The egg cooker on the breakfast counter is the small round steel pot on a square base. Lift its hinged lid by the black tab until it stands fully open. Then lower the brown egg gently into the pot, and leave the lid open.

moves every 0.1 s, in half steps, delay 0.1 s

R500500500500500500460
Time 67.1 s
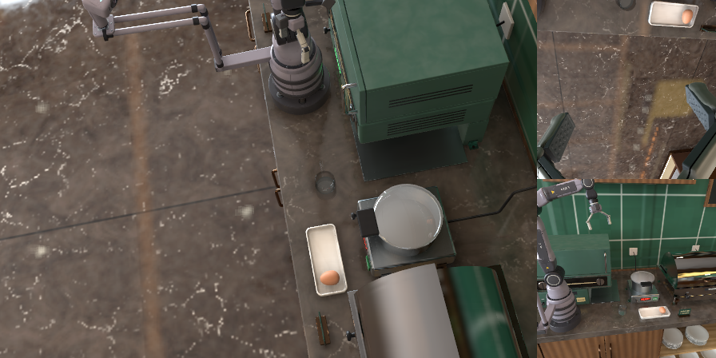C564 R472818482494597477551483415092

R504508492500502500460
R511522480499504498460
R520540462500508494460
R530556449502516487460
R534566441503520482460
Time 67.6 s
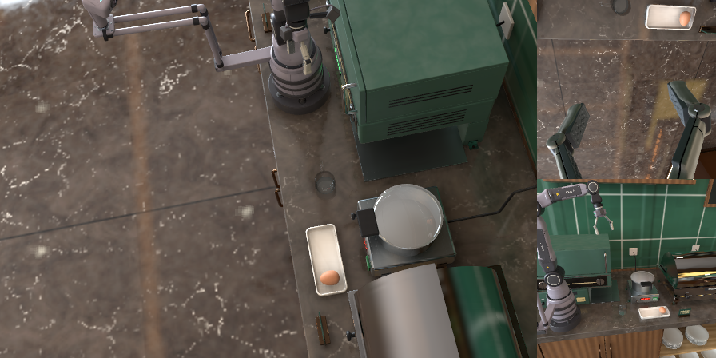C564 R475825476496597477546482413065

R533570437501522483460
R535572437501522483460
R535572439500522481460
R533576439500522481467
R532576440501522483500
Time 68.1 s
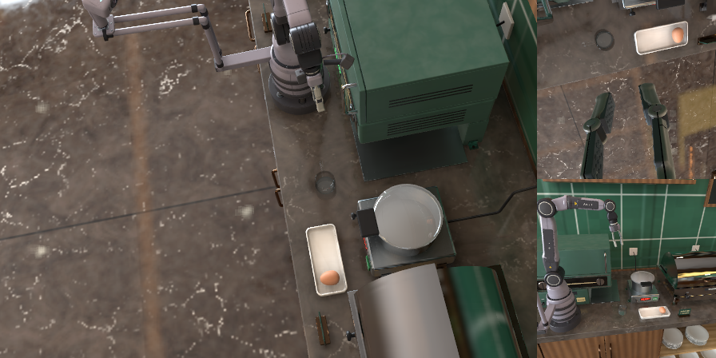C564 R485845459508597479523477405019

R532578442503524482500
R531580444502524480500
R529580447500522481500
R528582447501522483500
R526584450501522483500
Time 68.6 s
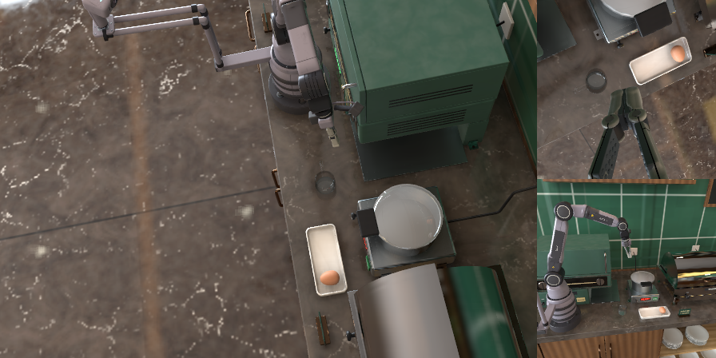C564 R493867444520595477498477403000

R525586452501522483500
R522588457501522483500
R520590462500522481500
R517590467501522483500
R513588473501520483500
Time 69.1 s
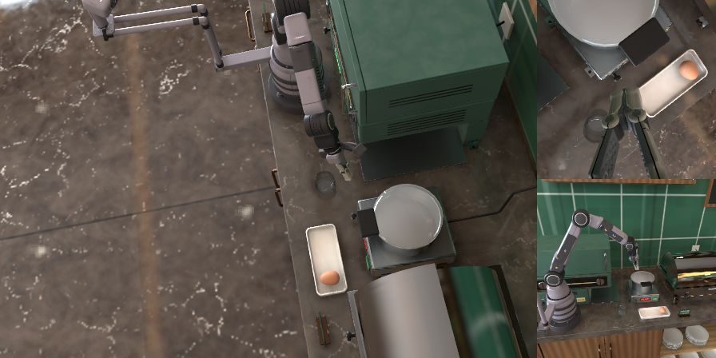C564 R500891432530591473474481405000

R509574481500514487500
R503554489500508494500
R501532496501504497500
hold
R500500500
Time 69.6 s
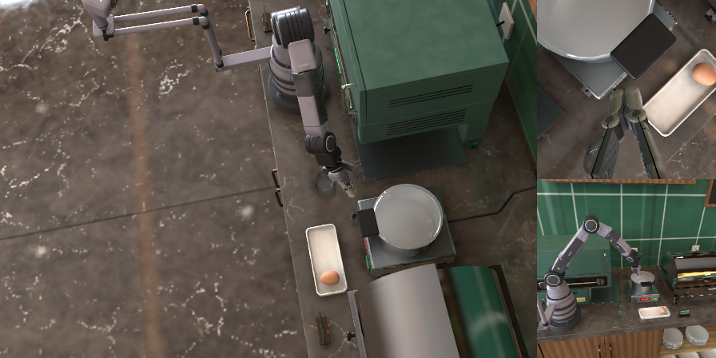C564 R501907428534589471463485408000

hold
hold
R498514501
R494536500
R491558499
R491578497499500498500
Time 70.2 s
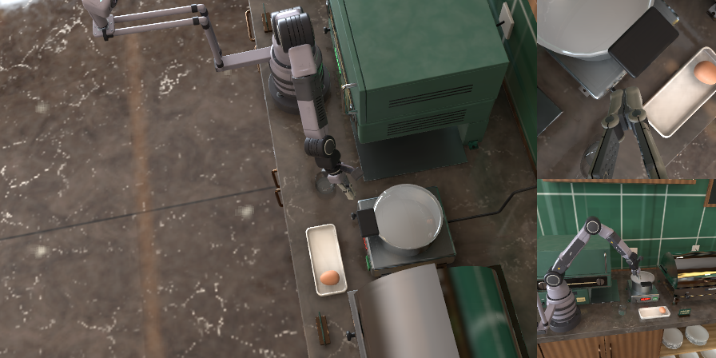C564 R500912428534589471463485408000

R496582493
R507576487
R516564483
R519552481
R520526483
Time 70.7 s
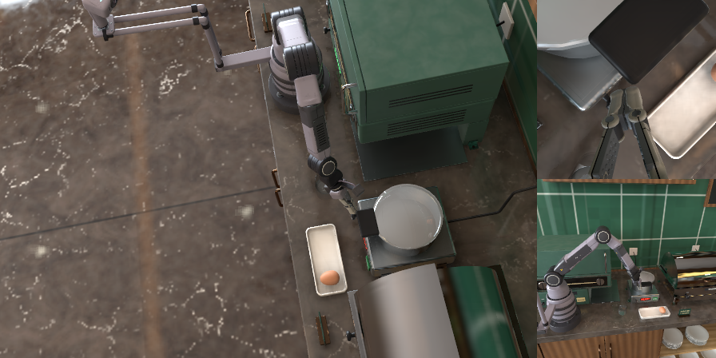C564 R501932425535589471463485408000

R515500489
R508476493
R506456494
R508440493498498501500
R510430493498496501500
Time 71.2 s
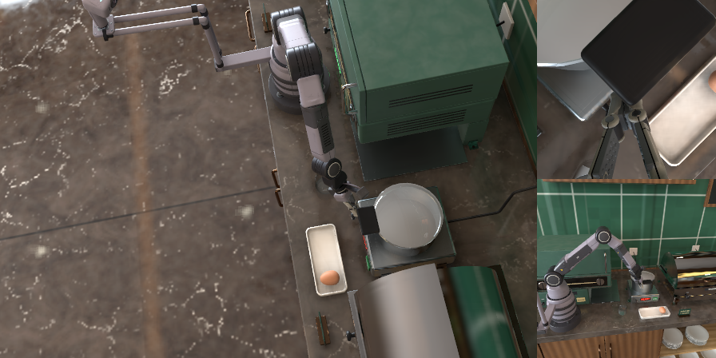C564 R504928423535589471463485408000

R519416494499494503500
R527400494495490504500
R538396494495486504500
R548400500495484504500
R561406502495484504500
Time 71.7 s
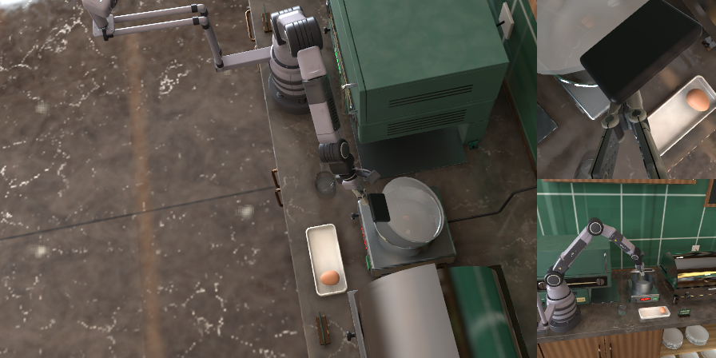C564 R511903422536589471473480406000

R571412505495486504500
R580422507494486502500
R586432507494486502500
R592444507495484504500
R599454509495484504500
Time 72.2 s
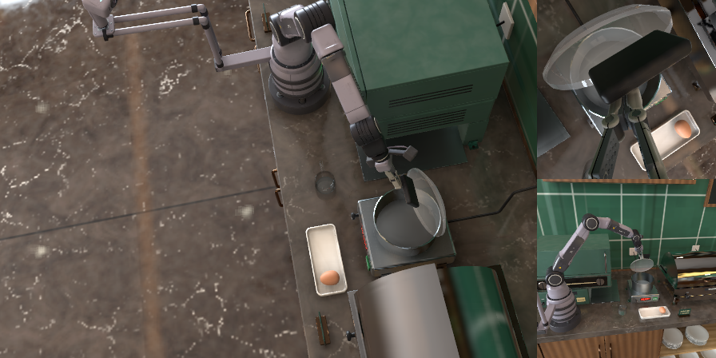C564 R532882423537588471487475404000

R604466511494486502500
R605478513494488502500
R590488512496492501500
R568494510498494501500
R549500508
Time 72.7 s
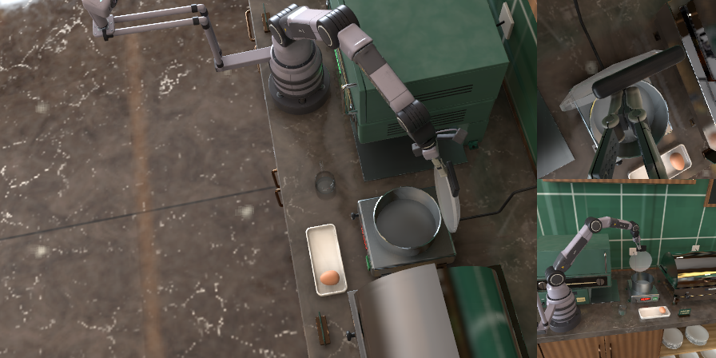C564 R559875426538588472498470405000

R535502506
R520500502
R502500499
R480500498
R458500492
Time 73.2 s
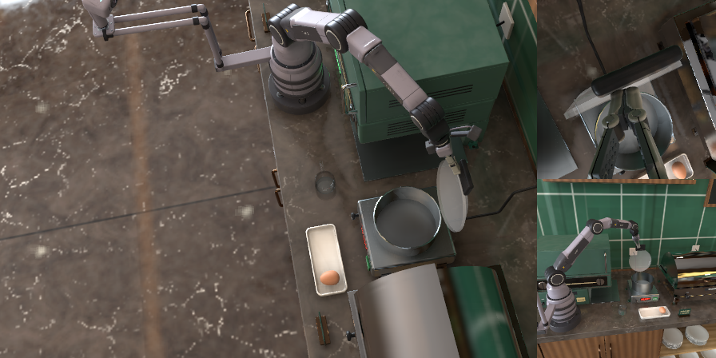C564 R564875427538588472499470405000

R460498494
R480498498
hold
hold
R497502499500500500540
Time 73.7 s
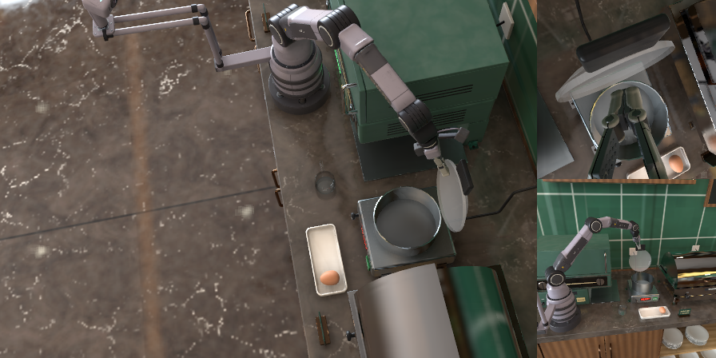C564 R558875426539588472499470405000

R481508491500502500540
R459516481502502499540
R437524472502504499540
R418534465503508501540
R409540463504508501540
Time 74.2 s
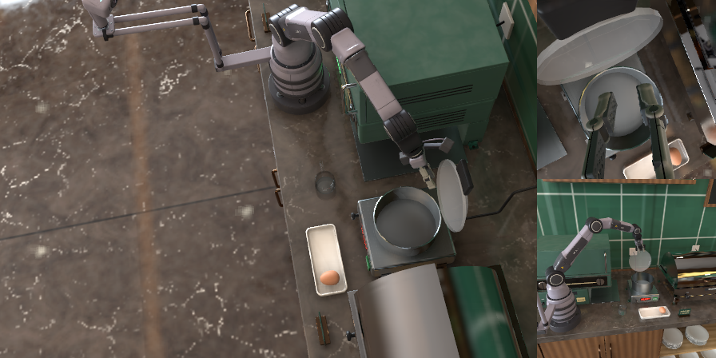C564 R547879421538588472496471404025

R407544464504508501534
R408548466504510501500
R410550465504510501500
R410552465503508501500
R410556467503508501500
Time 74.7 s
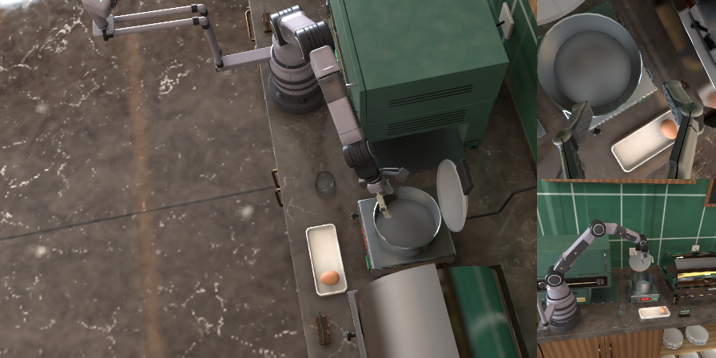C564 R522892412535590473488475404063

R413558469504510499500
R415560470504510501500
R417564469504508501500
R419566469504508501500
R422570470503510501500
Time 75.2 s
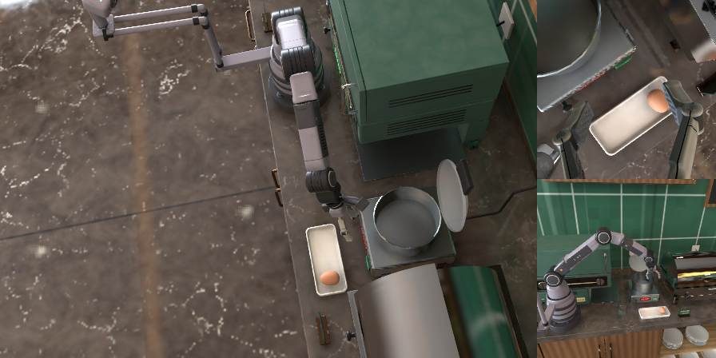C564 R498909403533591473480479404063

R425574469503510501500
R432580471504510501500
R440586470504508501500
R455590470502508499500
R470588472502506499500
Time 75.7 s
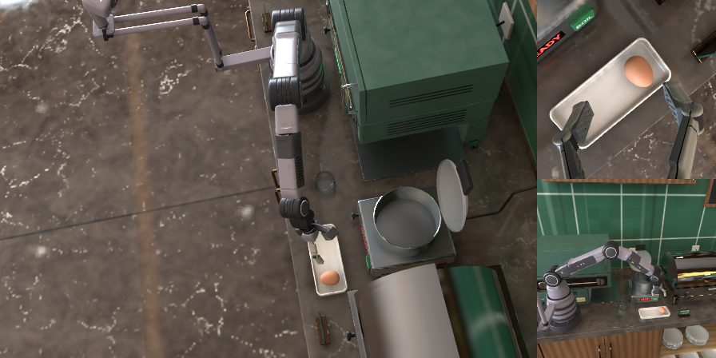C564 R479931395530592474472482406063

R487572479
R500548485
R504524492
hold
hold
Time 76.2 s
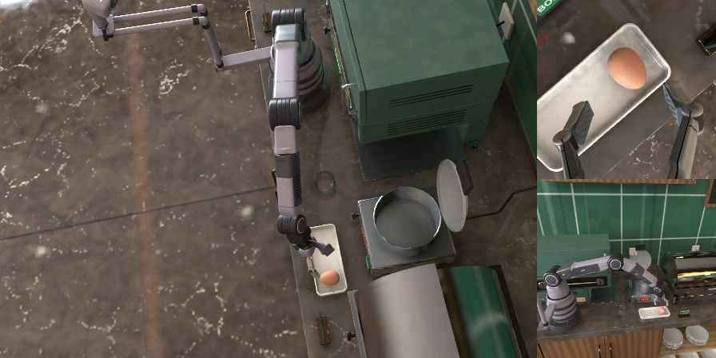C564 R477945391530592474471483406063

hold
R505516496
R510536491500502500500
R513550488
R515554487
R515550487
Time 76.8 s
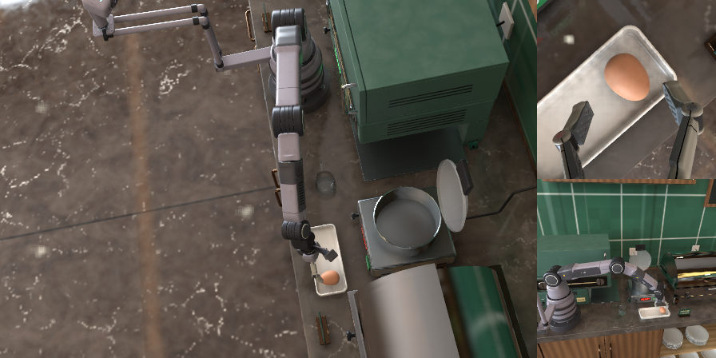C564 R479953389529592474470483406063

R513542488
R510532491
R506524494
R505512496
R502504499
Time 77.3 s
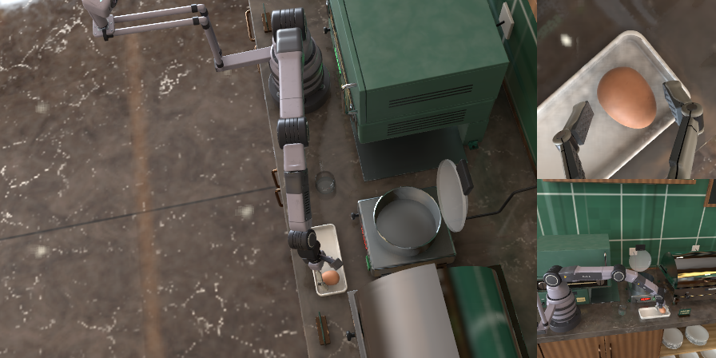C564 R482963386529592474470483406063

hold
hold
R500500500500500500476
R500500500
hold
hold
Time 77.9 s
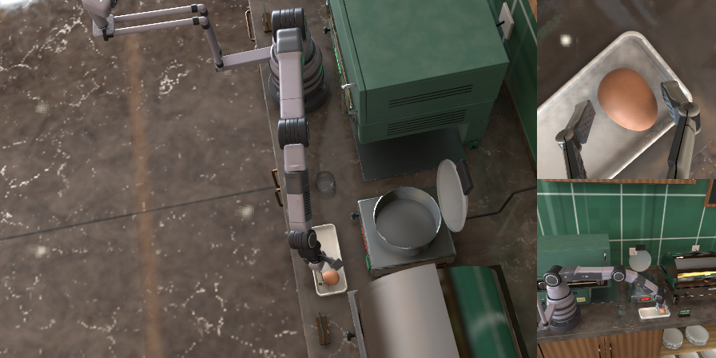C564 R482963386529592474470483406057

hold
hold
R500496500
R499480504500500500493
R499458511500500500504
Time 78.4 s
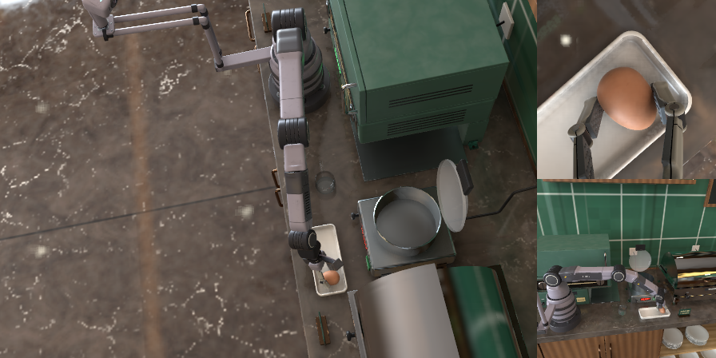C564 R482963386529592474470483406044

R502432518503502501500
R506410525505506503500
R512400532507510502500
R518402536509510503500
R530408543509512503500
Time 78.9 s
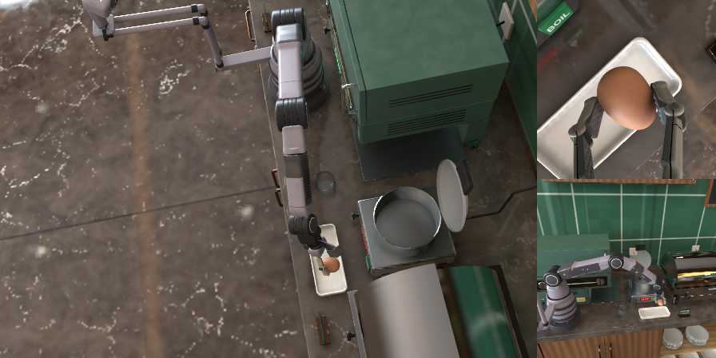C564 R483943392527593475466485407044

R542414548509512503500
R555424550509512503500
R569436552511512503500
R580452555511512503500
R586466555509510501500
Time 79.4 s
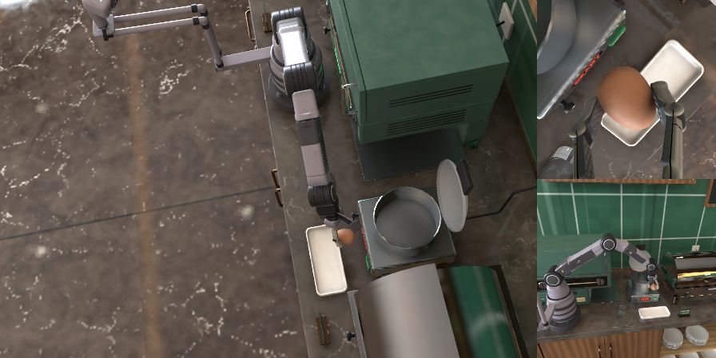C564 R496921405522596481456492411044

R590480554509510501500
R593494551509512503500
R592510547509512503500
R584520541507508502500
R559528528504504501500
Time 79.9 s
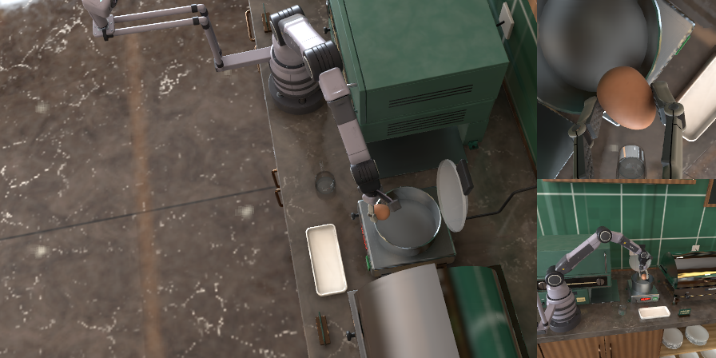C564 R521917419517598487446498416044

R532530515
R513518507
hold
R500500500
hold
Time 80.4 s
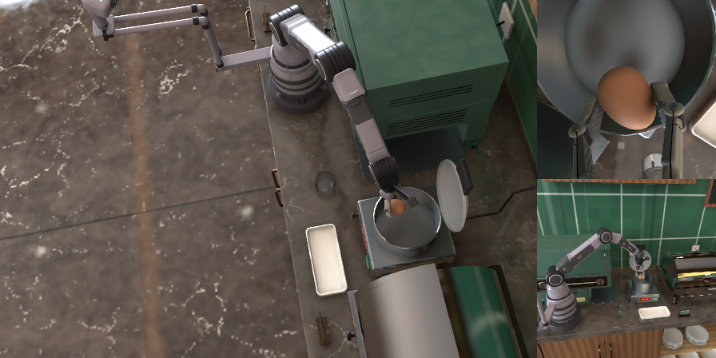C564 R530922423517598488445500417044

R500502500
R499518498
R499536498
R500550500
R500562500
R500560500
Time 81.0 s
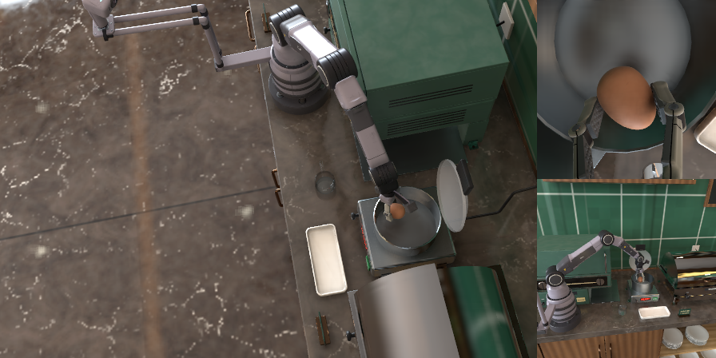C564 R530931423517598488445500417044

R500552500
R500536500
R500524500
R500516500
R500514500
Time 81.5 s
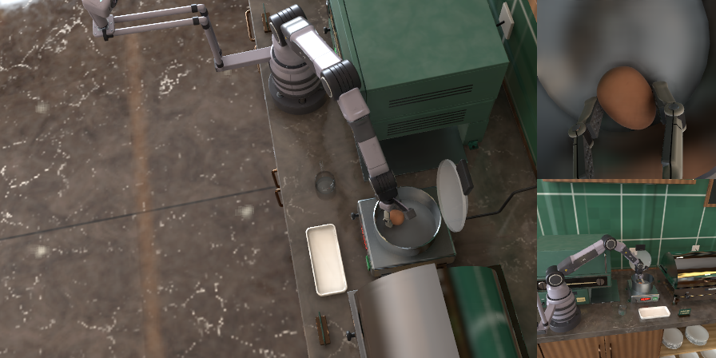C564 R530942423517598488445500416044

hold
hold
hold
R500506500500500500520
hold
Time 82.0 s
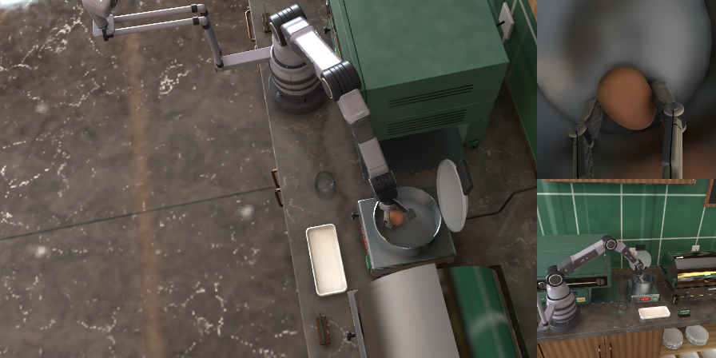C564 R530943423517598488445499416044

hold
hold
hold
hold
R500488500
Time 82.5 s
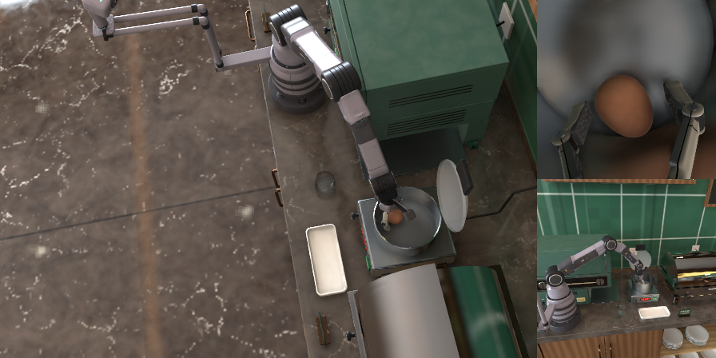C564 R530944423517598488445499416064

R500466500
R500440500
R498416501497500497500
R495402504494500494500
R491394505493500490500
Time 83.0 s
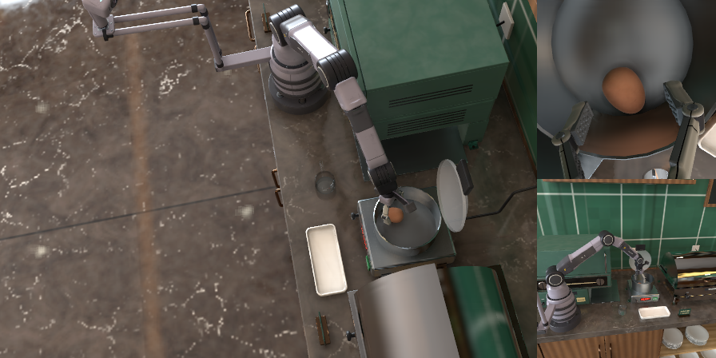C564 R530929423519597486445499417064

R483396507491500486500
R474404512491500486500
R469422514492500488500
R473448513496500493500
R482470510497500497500
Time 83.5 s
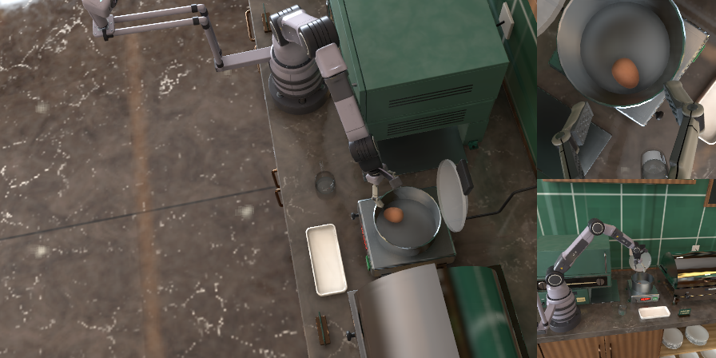C564 R524904426530593479445499417064

R491488505
hold
hold
hold
hold
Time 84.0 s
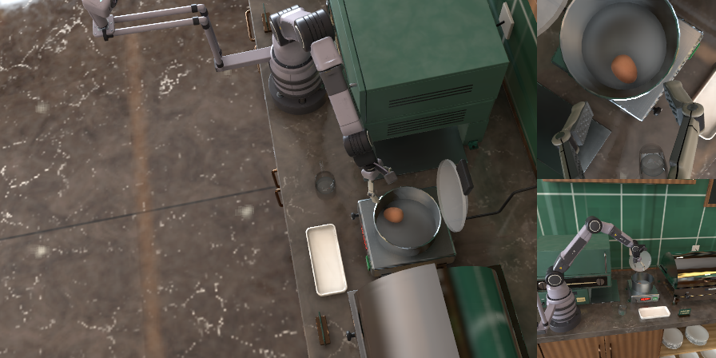C564 R522901427530593478445498417064

hold
hold
hold
hold
hold
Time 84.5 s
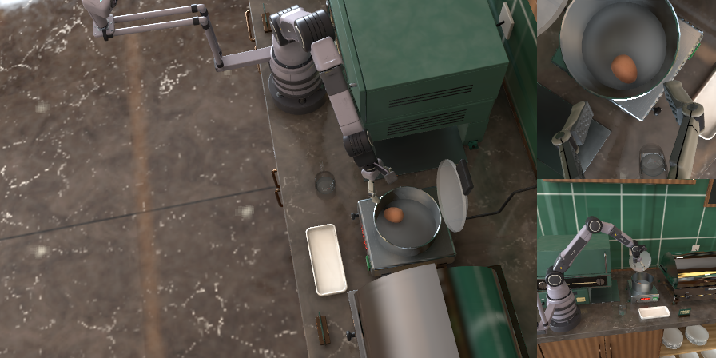C564 R522901427530593478445498417064

done
